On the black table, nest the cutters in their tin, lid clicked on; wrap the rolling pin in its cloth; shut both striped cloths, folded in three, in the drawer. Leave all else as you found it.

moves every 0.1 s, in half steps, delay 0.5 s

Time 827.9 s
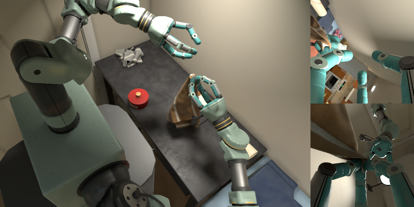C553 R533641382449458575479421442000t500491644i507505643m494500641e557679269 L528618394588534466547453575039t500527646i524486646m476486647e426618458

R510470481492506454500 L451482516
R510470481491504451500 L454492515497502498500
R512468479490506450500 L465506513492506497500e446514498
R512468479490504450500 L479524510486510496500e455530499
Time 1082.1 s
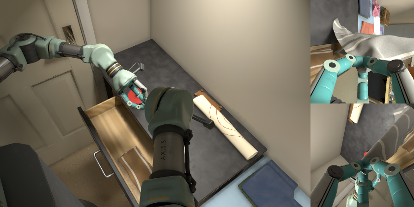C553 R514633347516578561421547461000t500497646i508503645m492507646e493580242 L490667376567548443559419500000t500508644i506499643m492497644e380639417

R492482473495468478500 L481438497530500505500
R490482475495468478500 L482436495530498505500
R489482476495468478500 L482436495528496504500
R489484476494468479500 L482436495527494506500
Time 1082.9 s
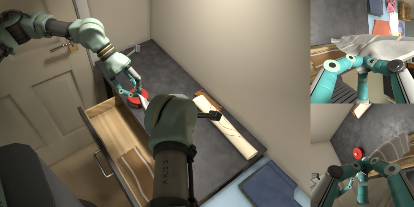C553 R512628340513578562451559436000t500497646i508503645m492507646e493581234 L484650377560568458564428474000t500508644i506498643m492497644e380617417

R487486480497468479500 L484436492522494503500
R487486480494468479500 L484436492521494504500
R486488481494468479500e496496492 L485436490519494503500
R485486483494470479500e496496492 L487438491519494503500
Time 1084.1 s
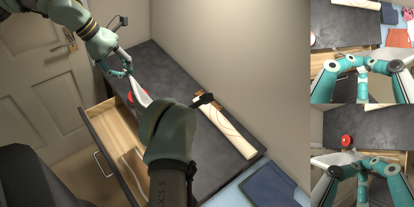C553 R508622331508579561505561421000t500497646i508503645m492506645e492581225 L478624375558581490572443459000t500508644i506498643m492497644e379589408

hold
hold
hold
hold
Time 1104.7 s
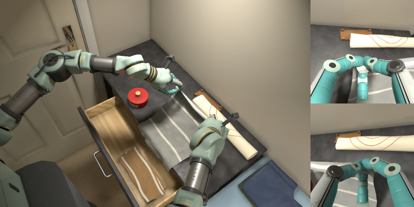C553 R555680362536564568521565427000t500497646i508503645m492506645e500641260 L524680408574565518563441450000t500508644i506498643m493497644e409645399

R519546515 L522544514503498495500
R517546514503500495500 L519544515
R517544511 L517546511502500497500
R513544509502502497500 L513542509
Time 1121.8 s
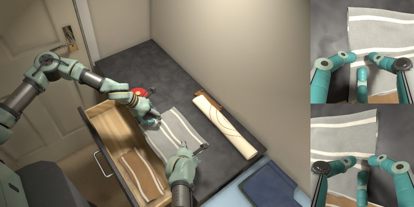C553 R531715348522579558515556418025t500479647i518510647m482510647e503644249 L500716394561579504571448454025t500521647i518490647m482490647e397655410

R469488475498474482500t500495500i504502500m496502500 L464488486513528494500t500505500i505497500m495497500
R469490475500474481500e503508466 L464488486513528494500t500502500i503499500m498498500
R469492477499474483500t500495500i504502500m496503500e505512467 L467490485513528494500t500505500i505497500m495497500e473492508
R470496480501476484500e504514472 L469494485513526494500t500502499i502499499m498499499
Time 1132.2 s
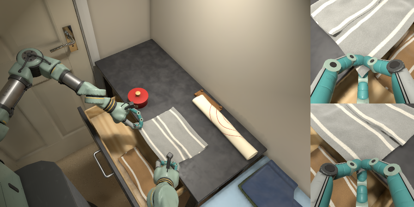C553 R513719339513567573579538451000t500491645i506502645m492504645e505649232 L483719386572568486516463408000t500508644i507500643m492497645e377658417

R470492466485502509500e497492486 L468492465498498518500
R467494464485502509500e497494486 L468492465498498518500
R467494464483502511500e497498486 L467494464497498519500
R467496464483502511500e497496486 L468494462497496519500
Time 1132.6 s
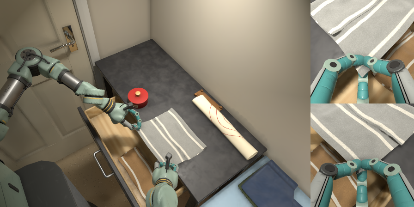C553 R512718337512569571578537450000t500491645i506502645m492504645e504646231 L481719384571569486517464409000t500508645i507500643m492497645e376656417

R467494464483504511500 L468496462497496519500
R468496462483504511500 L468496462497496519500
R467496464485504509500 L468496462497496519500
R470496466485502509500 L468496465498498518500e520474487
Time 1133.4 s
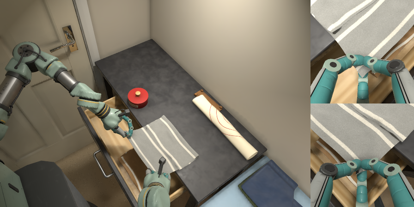C553 R502717326507581559573536442000t500491645i506502644m492504645e502643226 L471717373556581485526465410000t500508645i507500643m492497645e379648415

hold
hold
R498498499500500500500 L497498498
hold
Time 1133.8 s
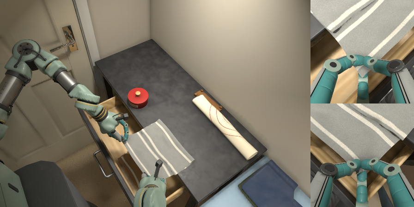C553 R498717322504585553571535439000t500491645i506502644m492504645e501640225 L467717368550585485530466411000t500508645i507500643m492497645e382644413

hold
hold
Re506522494
Re511542491
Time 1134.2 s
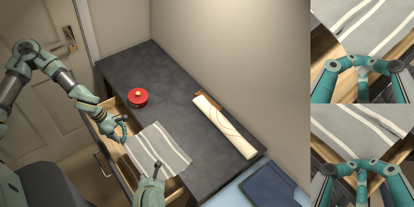C553 R497717320503587550570534437000t500491645i506502644m492504645e501640225 L465717367547587484532467411000t500508645i507500643m492497645e382643413

Re514560486
Re515568484
Re514570486
Re513570487
Re511568491
R499496497e509564494 L498496499
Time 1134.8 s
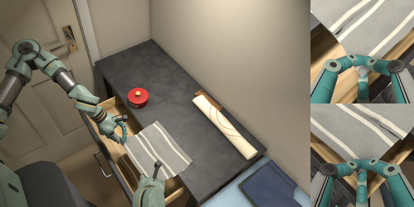C553 R497717320503586550570534437000t500491645i506502644m492504645e502642224 L465717366547587484532467411000t500508645i507500643m492497645e382644413

R501492498499504504500 L500492500496496502500
R504486501499506509500 L502486501492494504500
R508478503499512516500 L505478503486488507500
R511470505500516522500 L507470504480484508500
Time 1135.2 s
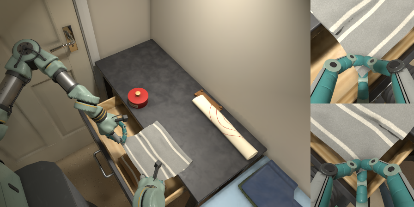C553 R497717320503586550570534437000t500491645i506502644m492504645e504652222 L465717366547587484532467411000t500508645i507500643m492497645e382644413

R514464507500520526500 L508464506475478512500
R518460509497522529500 L512460508472476513500
R521460512496524531500 L518460509470474516500
R526462515495526533500 L523462513470472516500
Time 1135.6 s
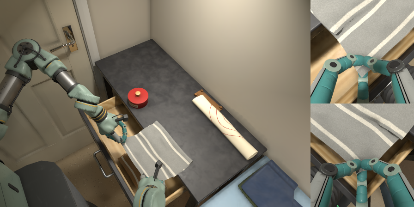C553 R497717320502587550569535436000t500491645i506502644m492504645e505659221 L466716366546587484533466412000t500508645i507500643m492497645e382643413

R529464517495526533500 L526464515469472518500
R534466518494528534500 L529466517468470520500
R536468519493528536500 L531466518470470521500
R536472521493530536500 L533472519470470521500
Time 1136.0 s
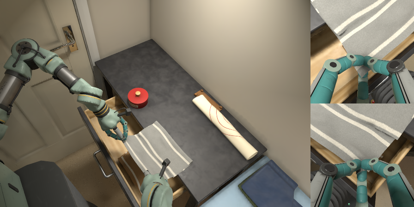C553 R499712321496587550558543430000t500491645i506502644m492504645e505659221 L467712367544587478544458420000t500508645i507500643m492497645e381643413

R536476521491530535500 L534476520471468522500
R538480523488532536500 L535482523473468523500
R538484523487532534500 L538484523472468525500
R539488524487532534500 L538488523473468526500
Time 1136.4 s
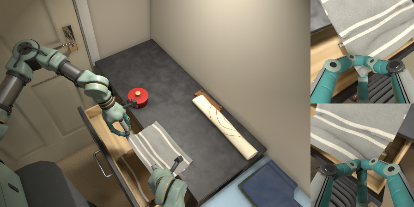C553 R503707323487587548540549422000t500491645i506502644m492504645e505658224 L471707369539587470559451435000t500508644i507500643m492497645e383644413

R539492524487532534500 L537494524473468526500
R539496524487532534500 L535498523475468524500
R539500524487532534500 L535502523475466524500
R538504523486534532500 L535506523475466524500
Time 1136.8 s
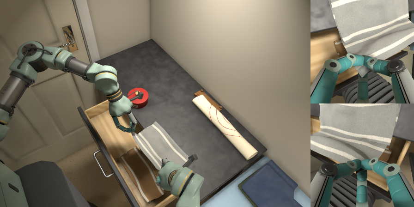C553 R509704326478586547517551416000t500491645i506502644m492504645e506657230 L476703372535586463573450454000t500508644i507500643m492497645e387645412

R537508524486534532500 L535508523476466525500
R535510523486534532500 L535512523476466525500
R535514523486534532500 L533514522477468523500
R533516522487534530500 L532518521477468523500
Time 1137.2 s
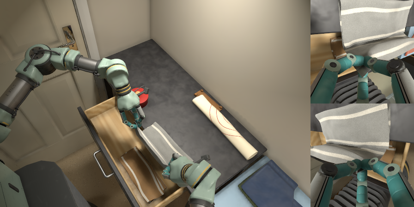C553 R514702330471584546497547412000t500491645i506502644m492505645e506657237 L481702375530585457585455471000t500508644i507500643m492497645e394647409

R530520520488532528500 L530520520478468522500
R528522519488532528500 L528522519478470522500
R527524518490530527500t500516491 L526524519478470522500
R525526517491530525500 L525524517481472521500
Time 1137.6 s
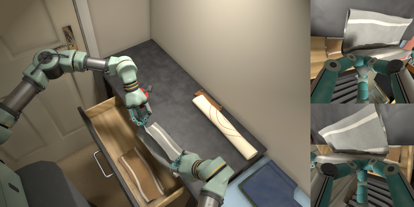C553 R521703334464582545471536411000t500491645i506501644m492505645e506659246 L488704379527582450594466495000t500508644i507500643m492497645e400650407

R522526514490528522500 L522526517482472519500
R520526513491526521500 L520524513483474518500
R517524511491524518500 L515524510486478514500
R512524510492520516500 L513522509488480514500
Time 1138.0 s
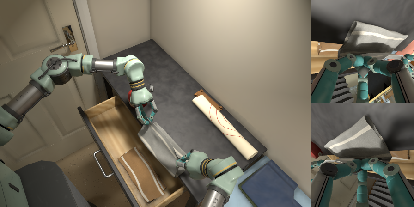C553 R526706337459578546451524416000t500491645i506501644m493505645e505661255 L493707383526579445597478514000t500508644i507500643m492497645e407654404

R509522508493518514500 L510522507490482512500
R504518505495516511500e465530585 L508518506491484511500
R499512504497514508500e471524565 L507516504493488507500
R494504501498510506500e482516538 L503510502496492507500
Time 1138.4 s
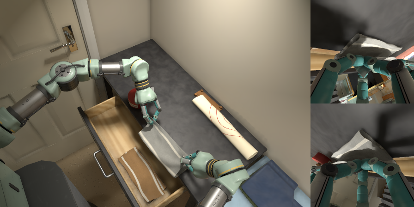C553 R530711340456575549437513424000t500492645i506501644m493505645e504665263 L497711385526576440595491530000t500508644i507500643m492496645e413659400

L500504500
hold
hold
hold
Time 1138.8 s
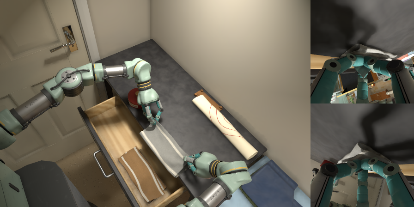C553 R533715342454573550429504430000t500492645i506501644m493505645e500669274 L499714387527574438592499539000t500508644i507500643m493496645e418663397

hold
hold
hold
L493498493
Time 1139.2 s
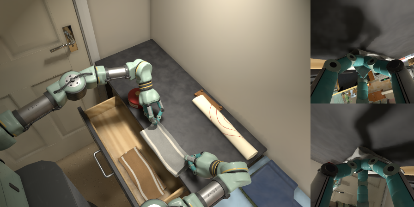C553 R534715343455573552426501433000t500492645i506501644m493505645e498670279 L500716388527574438591503542000t500508644i507500643m493496645e420665394

L491498492
hold
L492496494
hold
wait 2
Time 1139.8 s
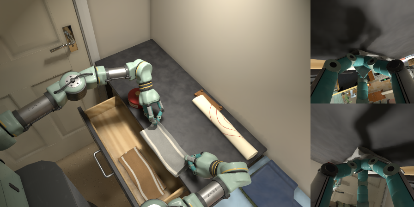C553 R534716343455573552426501433000t500492645i506501644m493505645e498670279 L500716388527574438591503542000t500508644i507500643m493496645e420666394

hold
hold
hold
hold
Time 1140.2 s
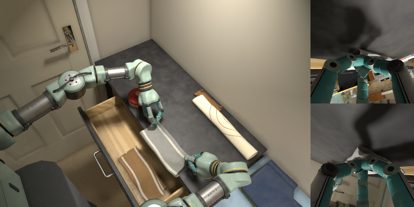C553 R534715343455573552426501433000t500492645i506501644m493505645e498670279 L500716387527574438590503542000t500508644i507500643m493496645e419665395

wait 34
R490498493e503504492
R490500493t500514492i482492488m519487486e506504487 Lt500487493i482506489m520511486
Rt500511494i485494491m516489489e502504497 Lt500489494i485505491m518510488
R492500494t500509495i487495492m514490491 L495496497503500499500t500490495i486504492m516509490
R492500494499500497500t500506497i491498495m510493494e499504502 L495496497504498501500t500493497i490502495m512506493
R489500495t500499499i500503499m501498498e510500478 Lt500501500i499497500m502501498
Rt500494502i506506502m495501501 L495496497504498501500t500506502i506493503m495497501
R489496495501502498500t500493502i507507503m494502501 L494496494504500501500t500507502i506493503m494497501
R490498493501502498500t500493501i508508502m492503501 L496496492504500501500t500508501i508492502m492495501
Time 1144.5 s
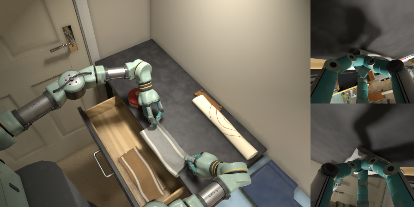C553 R534716343455573552426501433000t500492645i506501644m493506645e498670277 L500716387527574438591503542000t500508645i507500644m492496645e419665395

Ri505504501m495503500 L496496495506500502500t500504500i505496501m495497501
R493498493501502496500t500497500i503502500m497502500 L497496501509500501500t500504500i504498500m496498500
R494498494501500491500t500498500i502501500m498501500 L498494503513500499500t500502500
R500496493502502487500 L499494509520502499500i501500500
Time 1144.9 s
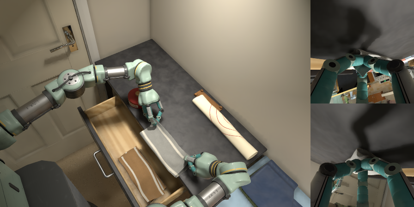C553 R534716343455573551426501433002t500491645i507501644m492506646e499670275 L500716388527575439590503543002t500509645i508499644m492495646e418664396

R504494493502502482500t500499500m499501500 L500492514526502498500t500501500i501499500m499499500
R512492493503502478500i501500500 L501490520530504494500t500501500
R517490492503500473500t500498500i502501500m499501500 L503488524534506492500t500503500i502499500m498499500
R521488494503500466500 L505484525535508487500i502499500m498499500
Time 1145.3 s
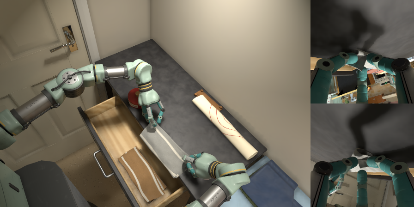C553 R534716342456573552425502434019t500483646i515509647m485509646e501670271 L500716387526577442590502543020t500518647i515491647m484491647e418663396

R522486493504498462500t500497500i502501500m498501500 L504480527536510485500t500503500i503498500m497498500
R521484494503496459500i502501500m498501500 L502476523537514484500t500502500
R519480493503492456500t500497500i503501500m497502500 L500470519535518483500t500503500i504498500m497498500e483462503
R516474494503488456500 L495464511535524480500t500503500e478458507
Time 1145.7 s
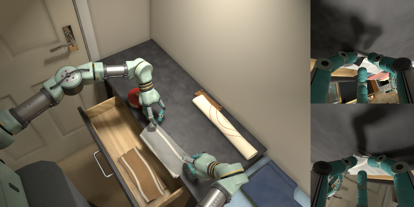C553 R535716342463576553425509434022t500481646i516510646m483510646e504668264 L501715390527583450591496542023t500519647i517490647m483490647e417660396

R509468494501484455500t500496500i503502500m496502500 L491458503533528479500t500504500i503498500m497498500
R500464493499480458500 L485454497533530479500i503499500m497499500
R493458493498476460500t500496500i503502500m496502500 L484452495533532479500t500503500i503498500m496498500
R487454491497474462500 L483452493530530479500
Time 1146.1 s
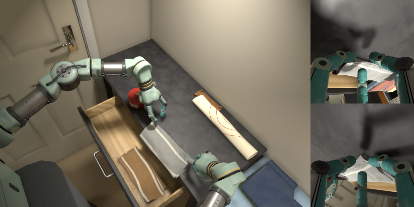C553 R539715341476581554429523434027t500478646i518511646m482511646e505666256 L502713394530588465592483536029t500523647i519488647m480489647e415654398

R485452490497472462500t500497500i503502500m497502500 L484454495529530481500t500502500i502499500
R485454490495474463500 L486462496524524485500
R485458490495474468500i502501500 L489472495518518488500t500501500
R487464494496478473500t500499500 L493482496
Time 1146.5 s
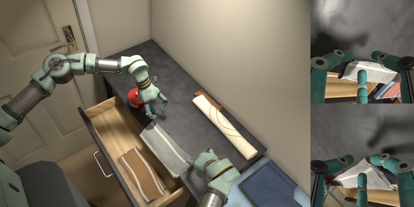C553 R542711340492584553441539429035t500474646i522512646m478513646e506661251 L502708396536590477593468519037t500527647i523487647m477487647e410647400

R491472496496484481500 L495490497505506496500
R492482497
hold
R497494498499498497500
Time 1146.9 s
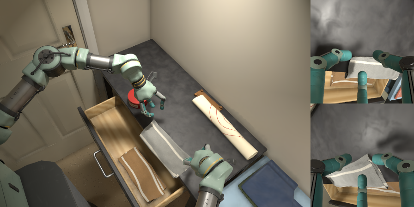C553 R541706339500586551457547423041t500471646i524514647m475514646e506656246 L500702396542590484591458501042t500529647i525485647m475485647e404641402

R497496498
hold
hold
hold
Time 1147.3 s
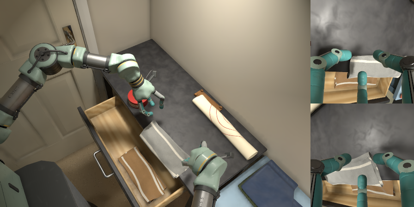C553 R540701338507587550473550417043t500470646i526515647m474515646e505652245 L499700396544589487589455493043t500530647i526485647m474485647e402639402

hold
L499498502
L501498503
hold
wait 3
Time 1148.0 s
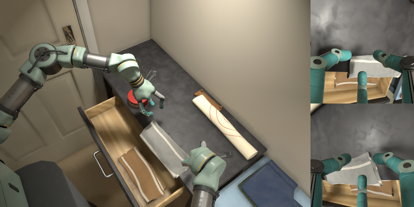C553 R539700338508587549475550417044t500470646i526515647m474515646e505651244 L499700395544589487589455492043t500530647i526485647m474485647e402639402

R492500497501498496500t500499500i501501500m499501500e499496502 L494498494504502498500t500501500i501499500m499499500
R482502495501494491500t500497500i503502500m497502500 L492500490505506496500t500503500i503498500m497498500
R468506491502488482500 L486504481510512492500t500503500
R454512486502482475500t500496500i504502500m496502500 L479506474514516490500t500503500i503498500m497498500
R442516483502478468500t500497500 L474510466519522486500t500504500i503498500m497498500
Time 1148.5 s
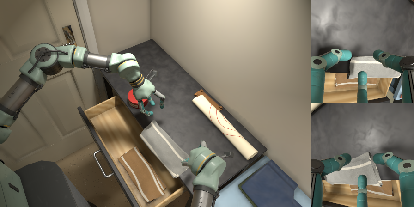C553 R539700338508587549475550417044t500470646i526515647m474515646e505651244 L500700396544589487589455492043t500530647i526485647m474485647e402640402

R436518481502474465500t500496500i504502500m496502500 L470512461522524485500i503498500m497498500
R431518481503472463500t500496500 L471514457523526484500t500504500i504498500m496498500
R428520481503472463500t500496500i503502500m497502500 L471514457524526482500t500503500
R430522483503472463500t500496500i503502500m497502500 L469516456524528482500t500505500i504498500m496498500
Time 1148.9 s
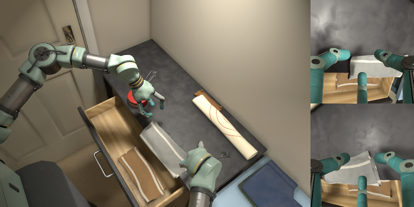C553 R538701338510586550478551417048t500468646i528516647m472516647e505650242 L499700395545588488588453489048t500532647i528484647m472484647e401639403

R432522484503474463500t500497500i504502500m496502500 L469516456524528482500
R441522487502476468500t500497500 L468514457523528484500t500505500i505497500m495497500
R452524492501480469500t500497500i504502500m497502500 L469514456523528484500i503498500m497498500e487488501
R464528496499486476500 L473516458523528484500t500505500i505497500m495497500
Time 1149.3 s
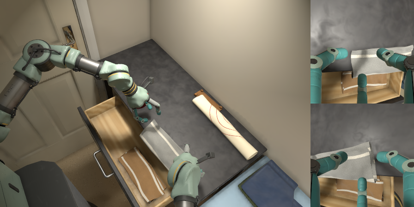C553 R530704335518583552498554416057t500463646i532518647m468518647e505650235 L495702390550586491582449474056t500536647i531482647m469482647e397638405

R474532500498490477500t500497500i503502500m497502500 L477518458523526484500i503498500m497498500
R480534501497492479500 L485522461523522487500t500505500i505497500m495497500
R482534502499494480500t500497500i502501500m497502500 L492526461522520488500i503498500
R483532503498494482500i502501500m498501500 L498530463521518490500t500505500i505497500m495497500
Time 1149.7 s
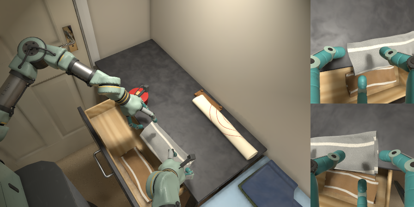C553 R519708333527578557522553418066t500459646i536520647m464521647e505650230 L491705383558581495571447454068t500542647i536479647m464479647e392636406

R483532503498494482500t500497500i502501500m498501500 L503532466521516490500
R483530503498494482500i502501500m498501500e503514524 L505532467523514491500t500505500i505497500m495497500
R483528503498494482500i502501500 L507532468523514491500m497498500
R486522503498496484500 L507532468523514491500t500505500i505498500m495497500
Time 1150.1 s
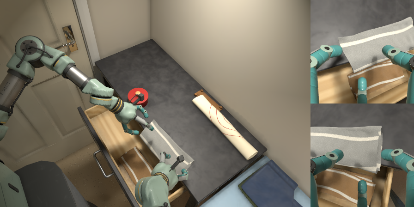C553 R515713333533574558533548419073t500456646i539522647m462522647e505652230 L488708377564577497560448439078t500547647i541476647m459476647e391635406

R489516502 L507532468521514490500t500504500
R492508502500498493500 L508532469521514490500t500505500i504498500m496498500
L507530471520512492500t500504500i503498500m497498500
L505522477516510494500i503498500m497499500e527534496
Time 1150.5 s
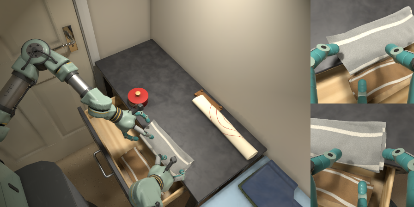C553 R514717333538572558539544419077t500453646i540523647m460523647e506655233 L489712373567575499553452430087t500552647i545474647m455474647e394638406

L502516482512508496500e516532501
R498498499 L501508488e512526501
R498498499 L499504494504502498500e506516502
hold
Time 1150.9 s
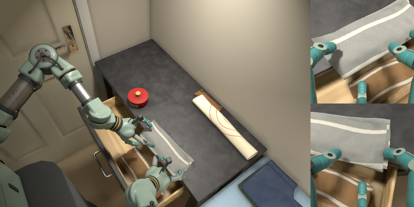C553 R512720334541570558544541420079t500452646i541524647m459524647e506656235 L490718368571571503544459420099t500558647i550472647m450471647e399642405

hold
hold
hold
R502498501 L501498503
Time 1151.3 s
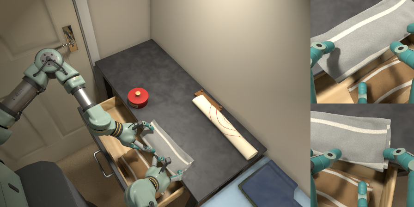C553 R512721334542569559544541420079t500452646i541524647m459524647e506657235 L491721366572569505540464416103t500560647i552470647m448470647e403646404

R507498504 L506498506
R515498510 L514498512
R521496516 L522498514
R527496520 L528496519
R531496523 L532496521i499500500m501500500
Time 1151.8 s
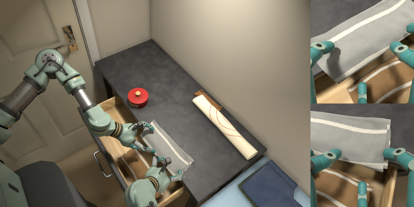C553 R512721334542569559544541420079t500452646i541524647m459524647e506657235 L491721365573569505540464416104t500560647i552470647m448470647e403647405

R530496520 L532496521
R524496518t500501500i499499500m501499500 L527496520t500498500i498501500m502501500
R517494511i499500500 L521494516t500494500i495503500m505503500
R509494508 L512492510t500497500i498501500m502501500
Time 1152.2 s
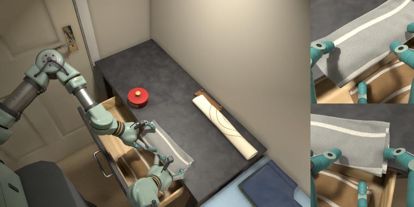C553 R515721335542569559544541420079t500452646i541524647m459524647e506657236 L494721367572569505540464416104t500560647i552470647m448470647e403647404

R503492502t500504500i494497500m506497500 L504490505t500498500i496502500m504502500
R500490500t500502500i498499500m501499500 L497490501t500492499i489507499m512507499
R498490499t500505499i494496499m506497499 L494490501t500498500i497502500m503502500
R497490498t500501500i501500500m499500500 L493490500t500498500i498501500m502501500
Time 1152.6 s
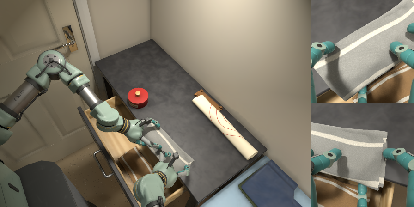C553 R519721338542570559544541420079t500453646i541524647m459524647e506657238 L498721370572569505540464416102t500559647i551470647m449471647e405648404

R497490498i501500500 L493490500t500499500
R497490498t500500501i501501501m499501501 L493490500t500496500i498501500m502501500
R497490498 L493488500t500499500
R497490498i499500500m501500500 L493488500t500495500i492505499m508505499
